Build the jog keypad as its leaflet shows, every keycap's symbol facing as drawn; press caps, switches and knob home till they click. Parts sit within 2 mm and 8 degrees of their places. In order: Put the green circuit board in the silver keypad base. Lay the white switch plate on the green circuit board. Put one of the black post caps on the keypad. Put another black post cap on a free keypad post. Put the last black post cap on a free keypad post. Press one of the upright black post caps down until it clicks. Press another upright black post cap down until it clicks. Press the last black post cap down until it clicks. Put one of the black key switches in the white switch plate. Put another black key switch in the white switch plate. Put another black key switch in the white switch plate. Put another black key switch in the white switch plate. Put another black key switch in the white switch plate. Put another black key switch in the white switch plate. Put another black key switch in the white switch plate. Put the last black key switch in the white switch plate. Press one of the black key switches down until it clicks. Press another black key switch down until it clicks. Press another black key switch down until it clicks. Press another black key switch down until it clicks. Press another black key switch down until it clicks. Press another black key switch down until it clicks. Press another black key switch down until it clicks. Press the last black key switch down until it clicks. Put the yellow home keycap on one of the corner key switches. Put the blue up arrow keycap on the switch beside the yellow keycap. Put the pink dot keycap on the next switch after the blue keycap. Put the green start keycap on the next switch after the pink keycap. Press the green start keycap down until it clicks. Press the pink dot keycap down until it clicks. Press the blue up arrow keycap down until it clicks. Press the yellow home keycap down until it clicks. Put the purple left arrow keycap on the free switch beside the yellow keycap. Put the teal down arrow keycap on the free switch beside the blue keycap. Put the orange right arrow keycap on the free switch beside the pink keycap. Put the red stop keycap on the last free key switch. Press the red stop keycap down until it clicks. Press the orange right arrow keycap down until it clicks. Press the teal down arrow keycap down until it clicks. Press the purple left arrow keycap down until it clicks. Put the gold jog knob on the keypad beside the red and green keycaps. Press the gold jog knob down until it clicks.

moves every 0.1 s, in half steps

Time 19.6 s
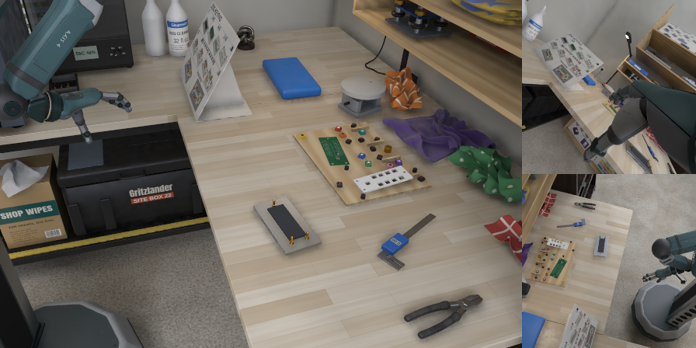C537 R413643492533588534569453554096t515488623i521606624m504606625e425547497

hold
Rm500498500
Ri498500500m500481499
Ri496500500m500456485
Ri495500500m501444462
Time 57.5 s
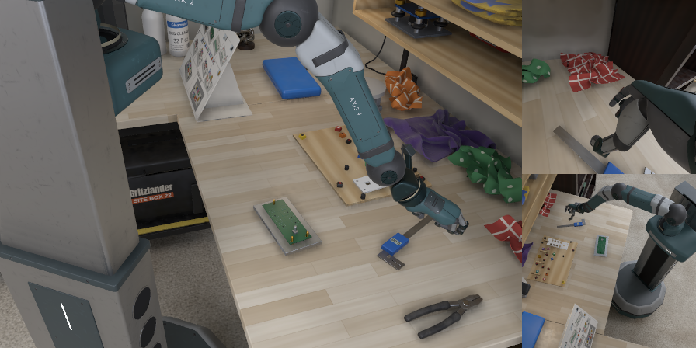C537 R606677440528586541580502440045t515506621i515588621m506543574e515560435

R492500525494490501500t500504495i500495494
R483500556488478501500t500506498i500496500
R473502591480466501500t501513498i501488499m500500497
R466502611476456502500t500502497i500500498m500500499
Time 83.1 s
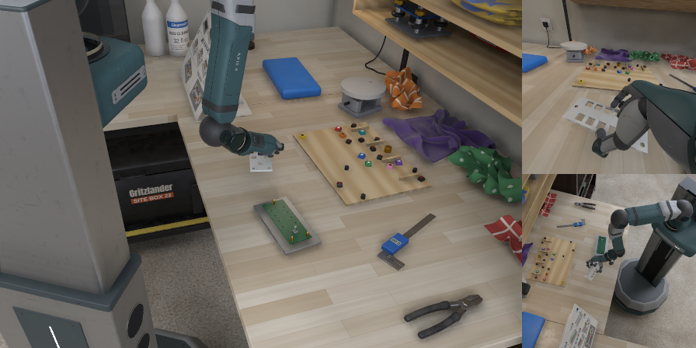C537 R504678511495581559600500508032t517514611i515579610m506545566e487551483

B446496565
R500500498500500500500t500517496i502484495m500500499 B441495570
B436494575
Rt501518496i503483495 B432493577
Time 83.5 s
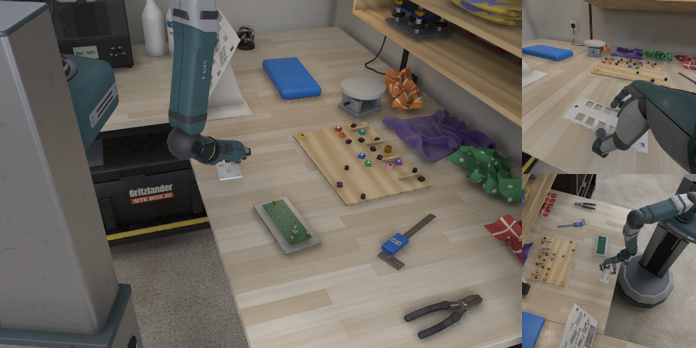C537 R480678501484581557596500527032t517514611i515579610m506545565e469551471

R500498498 B428493578
Rt501519495i503482494m500500499 B425493579
B424493580
R500500500t501521494i502481493m500500498 B424492581
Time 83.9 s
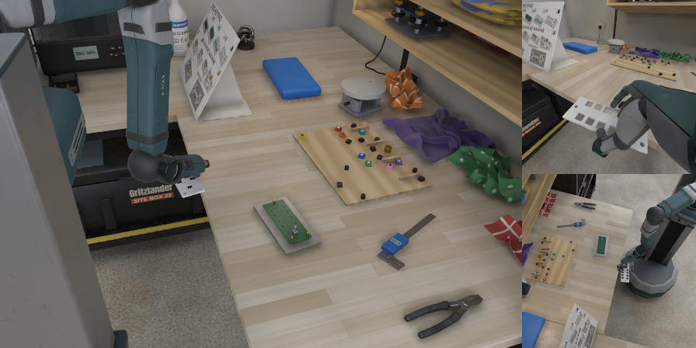C537 R454678482472580552588500548032t517514611i516579611m507545565e450550450

B424493579
Ri503480493 B424493576
B426493574
B428494574
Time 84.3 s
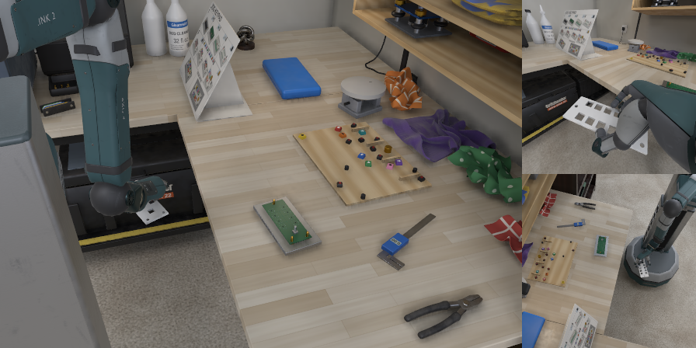C537 R433678457460580544574500567032t517514611i515579610m507544563e437551425

B432494569
B436495565
B441495560
B447496553
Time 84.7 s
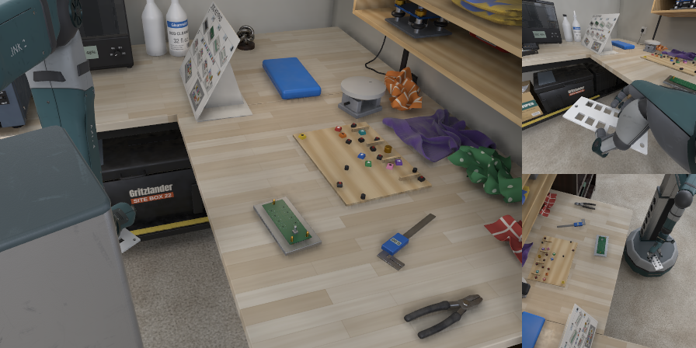C537 R421678432452580535560500580032t517514611i515579610m507544563e430551402

B453496547
R500500502 B460497538
B467498530
R500500502 B475498520
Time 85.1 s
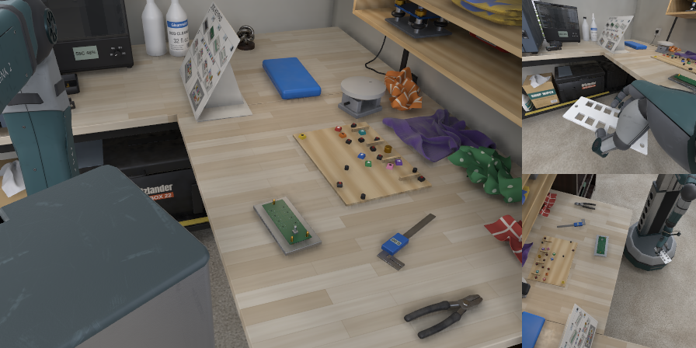C537 R415678414448580529548500588032t517514611i515579610m507544563e428550386

B482499513
R500502502 B490499505
hold
hold
